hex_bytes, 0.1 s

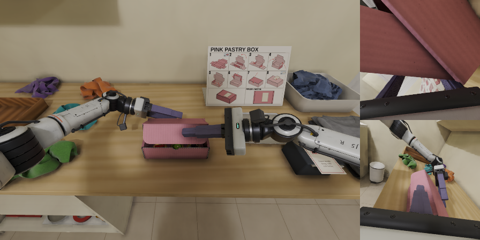R 21 349 313, -93 30 22, 14 -25 96, 0. L -16 412 454, 95 31 0, -26 77 58, 87. Base. Camera 505, 0 69 73, 100 0 0

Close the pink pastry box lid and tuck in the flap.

7BF82C824800800800FFF80C80180780580783D52C800800800
